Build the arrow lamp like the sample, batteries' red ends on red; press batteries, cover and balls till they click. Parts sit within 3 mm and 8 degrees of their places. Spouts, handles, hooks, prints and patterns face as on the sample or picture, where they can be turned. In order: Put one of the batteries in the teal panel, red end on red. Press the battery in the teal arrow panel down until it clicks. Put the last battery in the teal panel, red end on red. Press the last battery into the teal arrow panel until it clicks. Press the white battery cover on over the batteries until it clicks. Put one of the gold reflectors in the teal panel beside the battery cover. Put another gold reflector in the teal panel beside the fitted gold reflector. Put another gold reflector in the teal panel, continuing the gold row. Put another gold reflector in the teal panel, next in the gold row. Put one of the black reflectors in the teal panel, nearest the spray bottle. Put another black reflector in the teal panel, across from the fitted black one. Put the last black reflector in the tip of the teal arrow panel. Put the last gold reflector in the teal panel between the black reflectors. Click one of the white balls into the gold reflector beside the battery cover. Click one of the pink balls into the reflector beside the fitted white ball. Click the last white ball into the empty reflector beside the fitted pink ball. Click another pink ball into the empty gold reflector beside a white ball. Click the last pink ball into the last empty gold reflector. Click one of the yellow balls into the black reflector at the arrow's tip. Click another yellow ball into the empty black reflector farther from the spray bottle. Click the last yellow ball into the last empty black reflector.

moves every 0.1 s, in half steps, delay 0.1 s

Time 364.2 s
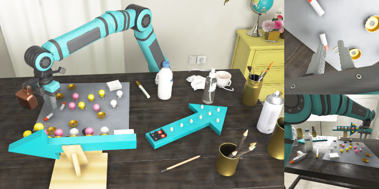C537 R397694481500600500587500451025

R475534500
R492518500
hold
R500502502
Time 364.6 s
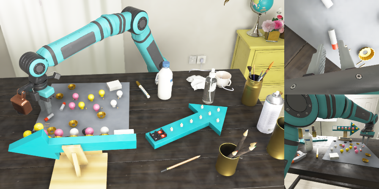C537 R393699481501600500587499451025

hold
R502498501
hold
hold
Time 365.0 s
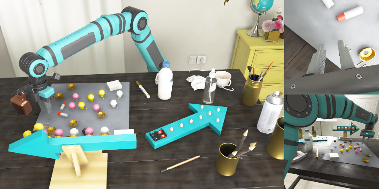C537 R393699481501600500587500451025

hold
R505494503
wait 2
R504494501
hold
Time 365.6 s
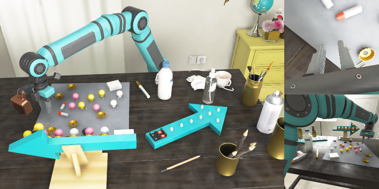C537 R394698481501600500587500451025

hold
R512494505500496502535
R523490509500492502500
R545484515500488500500
R563478519498486500500
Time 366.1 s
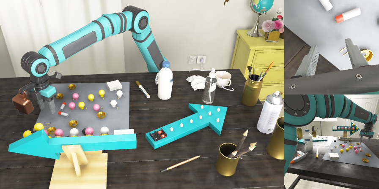C537 R396698482500600500588500453060

R576482524498486500500
R579492525500486500500
R561506521500486500500
R540516512500486500500
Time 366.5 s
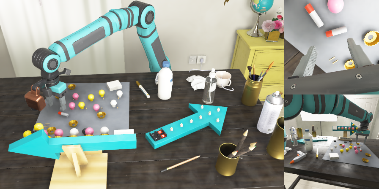C537 R407696485500600500592500460060

R520516507
hold
hold
hold
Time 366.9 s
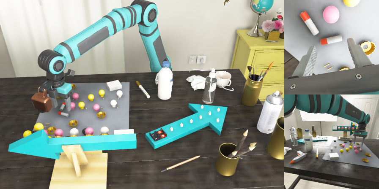C537 R409699486500600500593500464060

R502496501
hold
R502498500
R502504500
R500514498
R500522500
R500530500
